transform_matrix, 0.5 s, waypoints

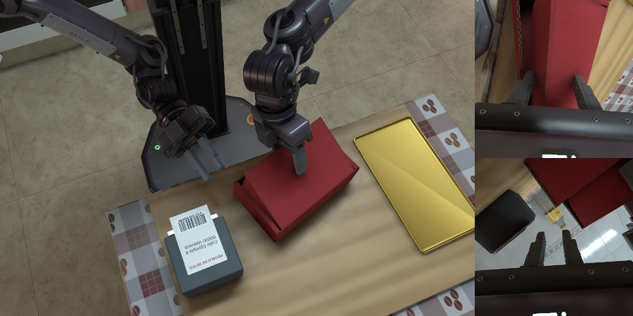R 327 -58 117, 95 29 -8, -20 82 53, 24. L 352 91 121, 36 13 -92, 86 33 38, 57. Base. Camera 625 -102 840, -39 12 -91, 31 95 0
right matrix: -0.219 -0.201 0.955 0.327 0.488 0.825 0.285 -0.058 -0.845 0.529 -0.083 0.117; gripper: 0.024
left matrix: -0.353 0.864 0.360 0.352 0.936 0.327 0.134 0.091 -0.002 0.384 -0.923 0.121; gripper: 0.057
base: 0.000 0.000 0.000

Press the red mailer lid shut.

right matrix: -0.183 -0.109 0.977 0.335 0.770 0.602 0.212 -0.083 -0.611 0.791 -0.026 0.109
left matrix: -0.347 0.925 0.154 0.346 0.938 0.342 0.058 0.089 0.001 0.165 -0.986 0.105
